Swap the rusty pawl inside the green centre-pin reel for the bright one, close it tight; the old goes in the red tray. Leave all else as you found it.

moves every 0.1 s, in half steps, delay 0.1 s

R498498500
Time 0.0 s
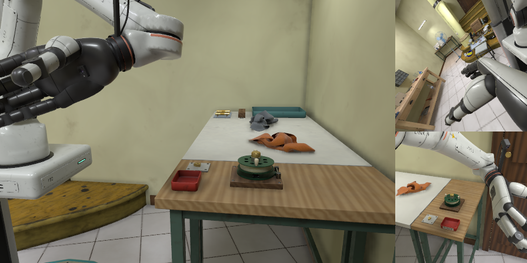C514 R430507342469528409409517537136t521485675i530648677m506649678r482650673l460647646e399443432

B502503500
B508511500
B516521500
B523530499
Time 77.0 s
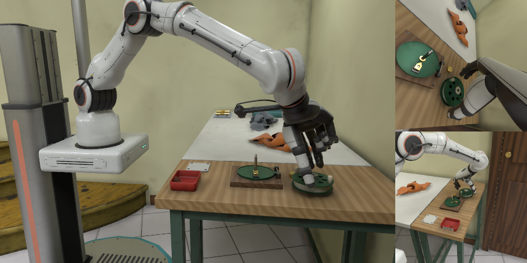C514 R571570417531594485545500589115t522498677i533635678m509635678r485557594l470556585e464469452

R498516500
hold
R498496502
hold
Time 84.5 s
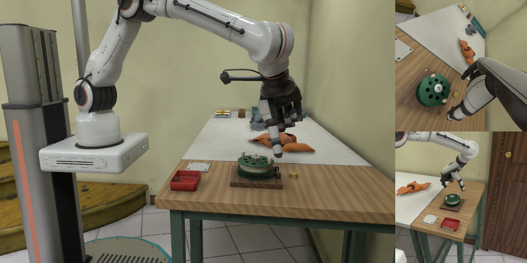C514 R556556437516598492524504597080t521489676i522620678m508562606r486557594l470555584e460459461

R525512502504490510500i500488487
R523512502503488508500i502488479
R523512502503490508500i502490483
R521514503503490508500i502491491
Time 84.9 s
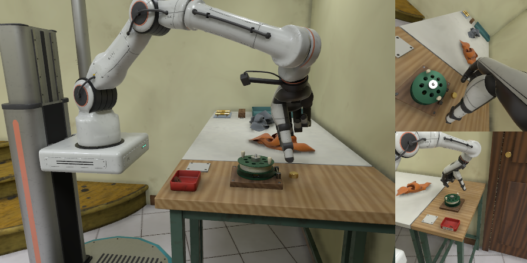C514 R561559437510599496515503599073t521488676i523602661m508562606r486557594l470555584e469470457

R518514501501490508500t500512502i499497502m500500498r500500499l500501499
R519514503501492506500t500503500i500498500m501500500r500500501l500500501
R519516503503494506500t500507500i500498499r500500501l500500501
R514518502503494506500t500507499i500500498m500500501r500500501
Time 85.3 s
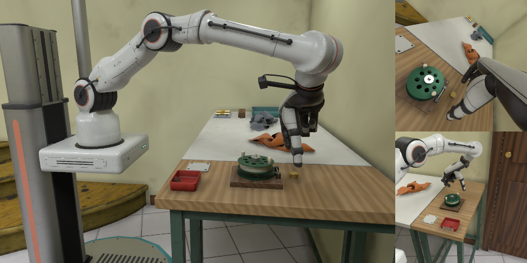C514 R565562438504600498508501600063t521495677i524597658m509562605r486557594l469555584e477483455

R513520502501494506500t500511500i500498500
R509528503501496504500t500511500i500499500l501500500
R504532501t500511500
R500520500500498500500t500510500
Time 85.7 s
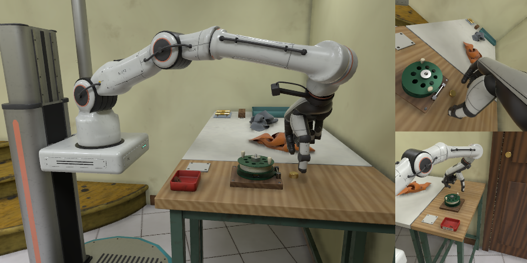C514 R568568438500600500505500600051t521506677i524596657m509562605r486557594l470555585e481493454

Rt500511500
R498498500500500498500t500511496
Rt501513488
Rt502515479
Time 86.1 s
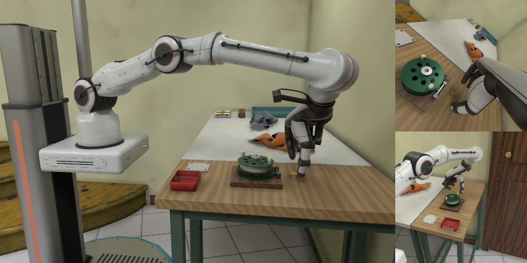C514 R568570438501600500504500600037t522520675i524595657m509562605r486557594l470555585e481493454

Rt502513482
Rt501509489
Rt499503503i501493498m500500498r500500498l500500498
Rt500510502i503485493m500500495r500500496l501500496
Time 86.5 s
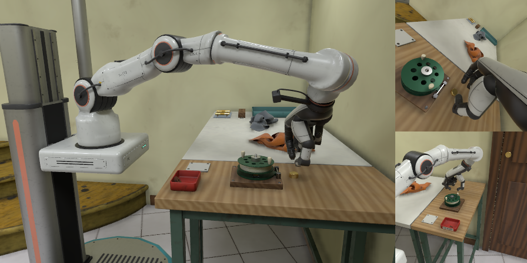C514 R568570438501600500504500600021t524536655i524595657m509562605r486557594l470555585e481493454

Rt500497498i500501500m500500501r500500499l500501500
Rt501498496r500500501l500500502
R498504500t500496497
R498522500500502500500t500501499m500500501
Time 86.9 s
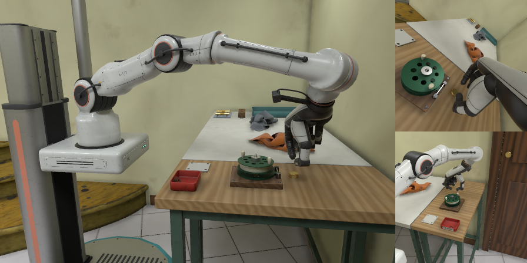C514 R568570438501600500504500600020t524536655i524594656m509562605r486557593l470556584e481493453

R498538500500506500500
R498542498
R498538498500502500500
R498530500500502498500
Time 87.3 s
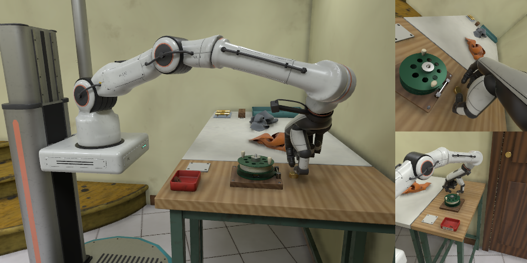C514 R568578438500600500507500600019t524538654i524595656m509562606r486557594l469555585e482495453

R498520500
hold
hold
Rt501502500
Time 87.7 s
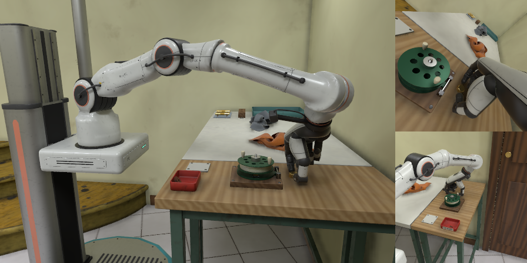C514 R568581438501600501508499600019t524538654i524595655m509562606r486557594l469555585e482495453

R498504498500498500500t501506500i500496501
hold
R498504498498498500500
R496504499498496500500i501496501
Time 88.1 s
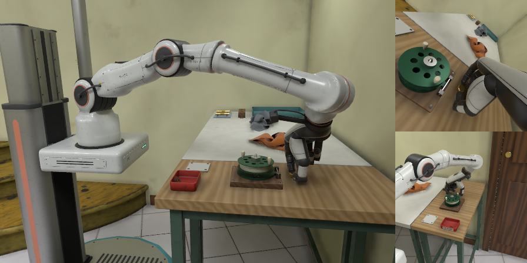C514 R568581438501600501507499600012t525543654i524592656m509562606r486557594l469555585e482496453

Ri500496501
Ri500496501
R498504498500498500500t500502500i500496501
R498504498500496500500t500503500i501496501
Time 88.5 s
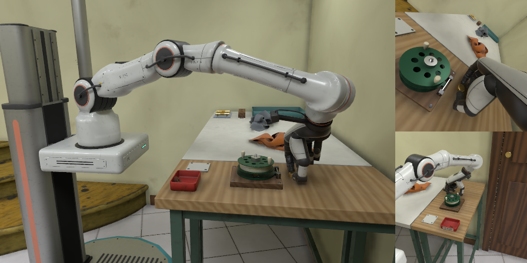C514 R568581438501600501505499600010t525544654i525588656m509562606r486557594l469555585e482497453

Rt500499500i500499500
R498504498498498500500t500502499i500498499m500500499r500500499l501500499
R498504498498498500500t500506497i500495497m500500496r500500496l501501496
R498500498t501509497i501492497m500499495
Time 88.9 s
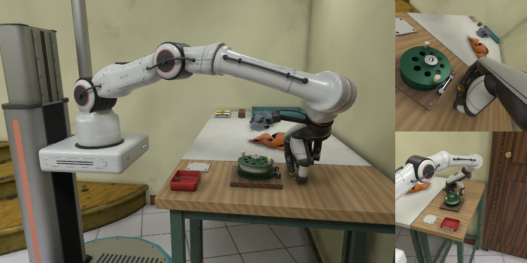C514 R568581438500600501503499600008t525545654i525587655m509562604r486557592l470556584e483498453

R498494500m500500495r500500496l501501496
R498488500t501508498i501492498m500500495r500500496l501501496
R498480500t501508497m500500495r500500496
R496466501500498498500t501509497i502491497m500500496r500501496l500501497
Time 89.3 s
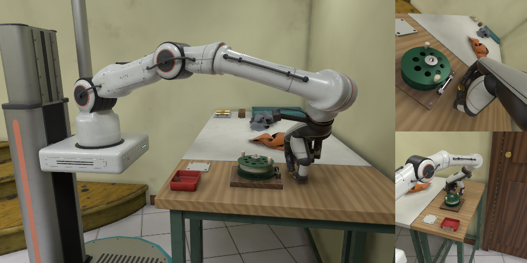C514 R568579437500600500503500600007t525546654i525586656m509561597r486557587l470557578e482497453

R492454501m500500496r500501496l500501497
R478446500497500496500m500500496r500501496l500501497
R465444498497498492500i501491496m500500496r500501496l500501497
R455446496496496489500
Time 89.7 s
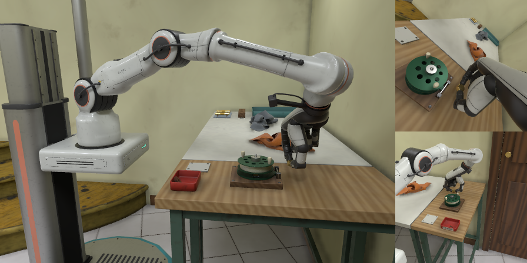C514 R564569437504600498502502600006t525546654i526586656m509561592r486558582l469558575e477484455

R449456497496496489500m500501497r499502498l500501498
R442462496497496492500
R434462493499496496500
R427466490504496510500m500502499r500502499
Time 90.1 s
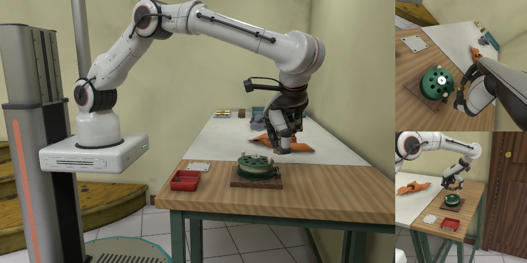C514 R552560436512599496499504600007t525546654i525586656m509562589r486560580l469559573e465465458

R427476490508494521500
R448502491505494519500
R473522495504498511500
R488522500503500508500
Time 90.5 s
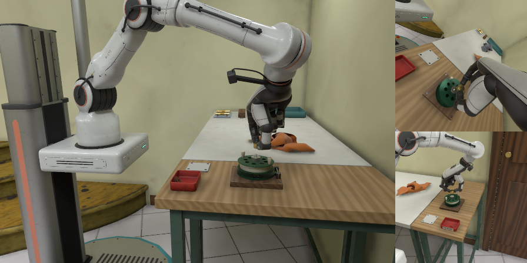C514 R540559434503600500496500600008t525546654i525586656m509564589r486561580l469559573e463464456

hold
hold
hold
R498500502
R498504502
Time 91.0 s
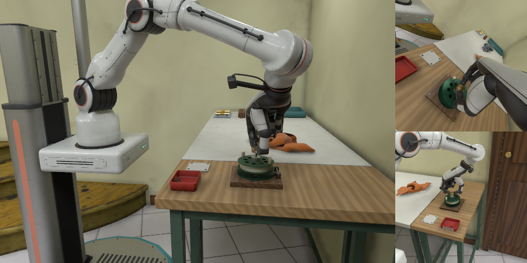C514 R540561434501600500496500600008t525546654i525586656m509564589r486561580l469559573e464465456

R498506500
R498508500
R498508500
R498508502500504500500
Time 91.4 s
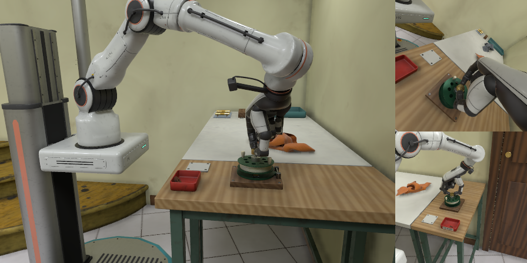C514 R540563434501600500496500600008t525546654i525586656m509564589r486561580l469559573e464466456

R498504500500510500500
R498500500500520500500
R498500498500536500500
R498500498500552500500
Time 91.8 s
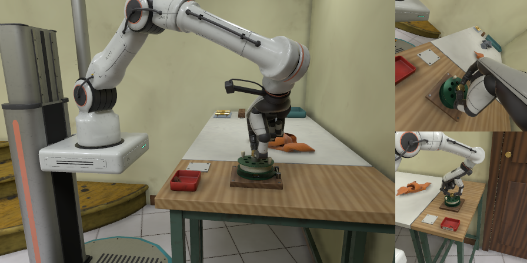C514 R540563434500600500507500600008t524546654i525586656m509564589r486561580l469559573e462463456

R497500496500572498500
R497500496498588498500
R495500497497594496500
R493500497497592496500
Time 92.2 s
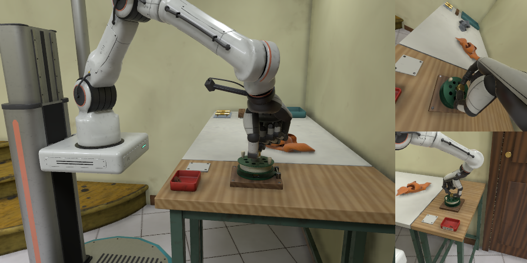C514 R540563433499600501561500579008t524546654i525585655m509564589r486561580l469559573e449451461

R493500497497592496500
R493500497497590496500
R492500499497580496500
R494500499496570499500
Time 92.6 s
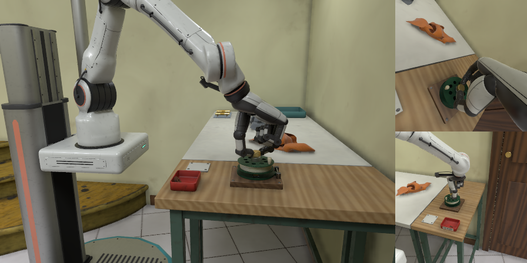C514 R539563433500600501597500522008t524546654i525586655m509564589r486561580l469559573e437442472

R494500499496558499500
R494500499498548498500
R494502499498538500500
R494502501496530501500
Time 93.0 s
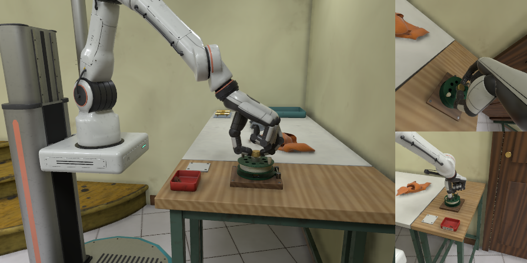C514 R539563433501600501598499480007t525546654i525586656m509564589r486561580l469559573e433439478

R496500501496526501500
R496500501498522500500
R494502501500518500500
R496502501500516500500
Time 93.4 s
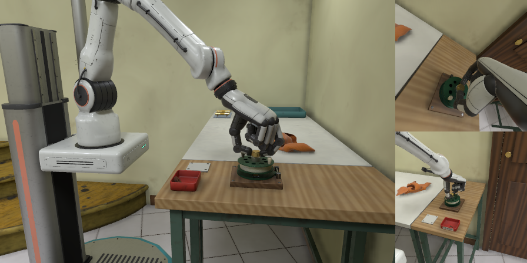C514 R539563433501600500592499462007t525546654i525586656m509564589r486561580l469559573e431439481

R496502501498516500500
R496500501498516500500
R494502501500516500500
R494502501500516500500
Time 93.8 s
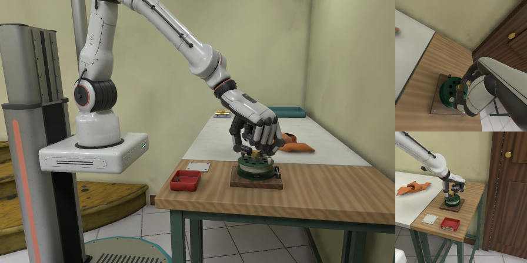C514 R539563433501600500587499450007t525546654i525586656m509564589r486561580l469559573e431438482

R496500501500518502500
R494502501500522502500
R494502501498528500500
R494502503498536500500
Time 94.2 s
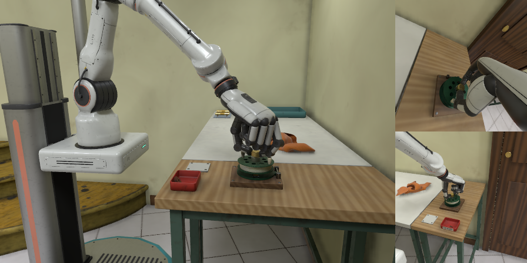C514 R538563433501600501578499438007t525546654i525586656m509564589r486561580l469559573e432438483

R494502503500550502500
R494502501500564502500
R494502503498576502500
R494502503498584502500
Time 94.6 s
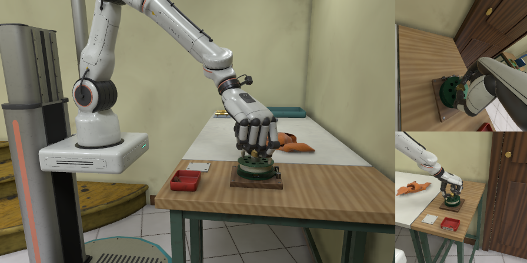C514 R538563433502600501545500411007t525546654i525586656m509564589r486561580l469559573e437440485

R494502503498588502500
R497502505499592504500
R497502505501594504500
R497502505501596504500
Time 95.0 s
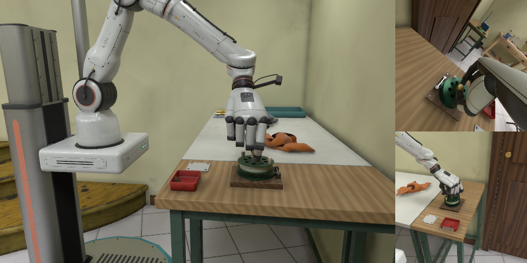C514 R538563434502600499478500402008t525546654i525585656m509564589r486561580l469559573e453447485

R499502504503596504500
R499502504502598502500
R500502502502602502500
R500502502504602501500
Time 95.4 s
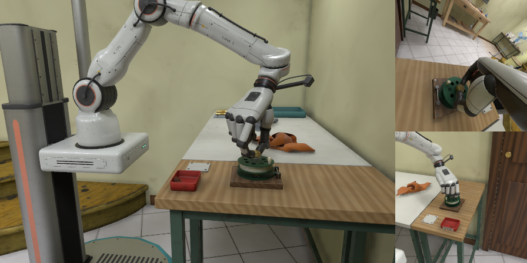C514 R538563435501600498417500444008t525545654i525585656m509564589r486561580l469559573e470461479

R500502502504604501500
R502502502504604499500
R502502502504602499500
R502500500504600497500t503510497
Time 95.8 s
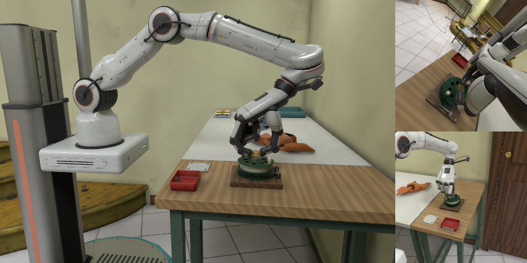C514 R539564435500600498402500520008t524545654i525585656m509564589r486561580l469559573e478475467

R502500500504592497500
R502500498506582497500
R500500498505572495500
R500500498503560495500
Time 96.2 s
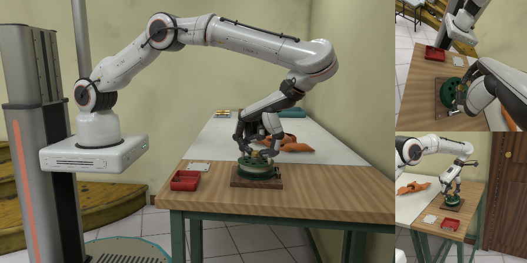C514 R539564435499600499436500577008t524545654i525585656m509564589r486561580l469559573e474476459

R500500498503536495500
R498500500503512495500
R498500500
hold
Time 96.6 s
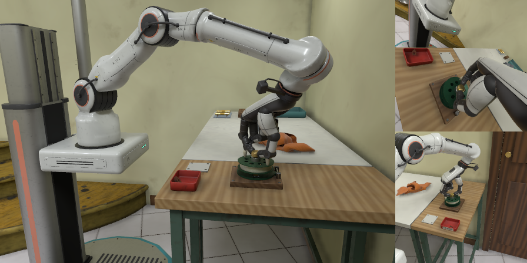C514 R540564435499600500455500589008t524545654i525585656m509564589r486561580l469559573e472474457

Rt502508497i501494498
Rt501503499i501498499
R498500500500498498500t500499500i500501500
R498500500500496498500
R498500500502496498500t500498500i499501500
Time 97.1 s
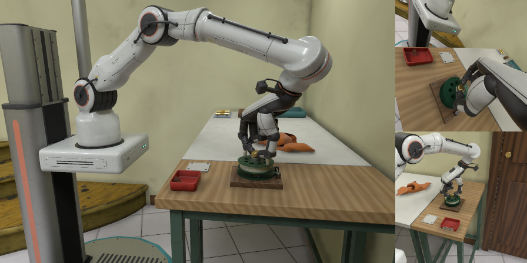C514 R540564435500600499455500589010t524544655i525586656m509564589r486561580l469559573e472474457

R500500500502496500500t500498500i499502500
R500498500t500494501i499506500m500499502r500499501l500499501
R498488502500498500500t500492502i499509500m500499508r500497504l501497504
R498474500t500491501i499509500m500497511r500496506l501496505
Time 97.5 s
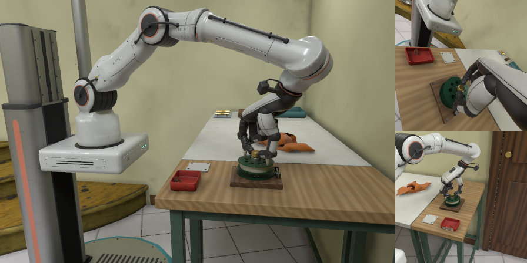C514 R539563435500600500453500588015t524541655i525591656m509564590r486560580l469559573e472474457

R498456502t500497499i500503500m500498511r500498508l501498507
R498448500t500501499m500500508
R500462502t500503499m500501505r500500504l501500503
R500486500t500502500r500500503l501500502
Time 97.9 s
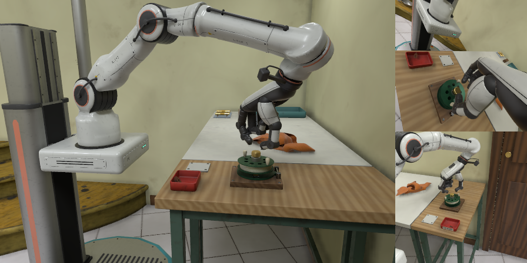C514 R539554435501600500452500588021t524536655i524596656m509562603r486558589l469556580e471471458

Rm500500502r500500503l500500503
Rr500500503
Ri500500501r500500503l500500502
Rt500497504i499504506m499500504
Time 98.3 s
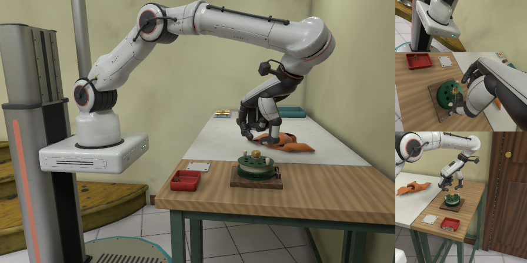C514 R540554435500600500452500588020t524538655i524596656m509562605r486557593l469556584e471472458

Rt500485516i500520518m498505528
Rt500464522i503539521m498535560
Rt501456516i509545513m499568564
Rt499464505i505530502m501579542l501500501
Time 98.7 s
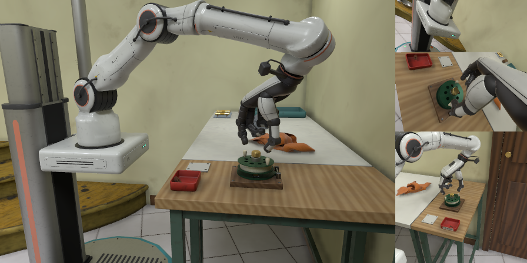C514 R540554435500600500452500588088t524504677i527636679m507593665r486557594l469556584e471472458

Rt497482499i506511499m502548513
Rt497492498i503502499m502526500
Rm501509499
hold
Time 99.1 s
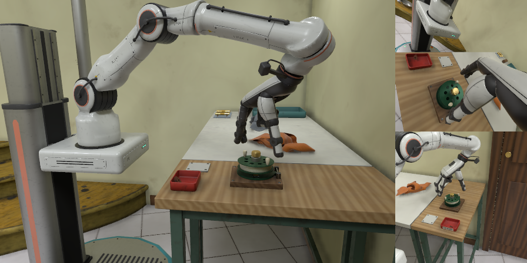C514 R540554435500600500452500588136t521485675i533643679m509647678r486557594l470555585e471472458

hold
R492498499500484500500t500508501i501502499m500497500
R487498498500464498500t500514502i501497499m500491500
R492498499500448500500t500517501i501493499m500488500
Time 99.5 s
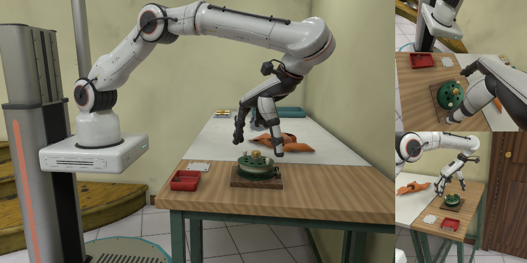C514 R538554434501600500441501581129t522492676i533641680m509645678r486557594l470555585e472472459

R496498501500434502500t500513500m500488500
R498502502498422502500t500511500i500492499m500488500
R498502502498410502500t500512500i500489500m500488500
R498500502498402502500t500515500i500489500m500488500
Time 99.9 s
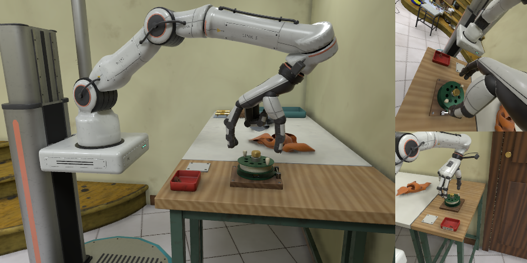C514 R538554434501600501406501535099t522509677i534629678m509629678r486557594l470555585e476473466

R498498500498398502500t500512500i500489500m500488500
R496498501496396501500t500510500i500489500m500488500
R498498500496396501500t500509500i500489500m500488500
R498496502498396500500t500508500i500488500m500488500
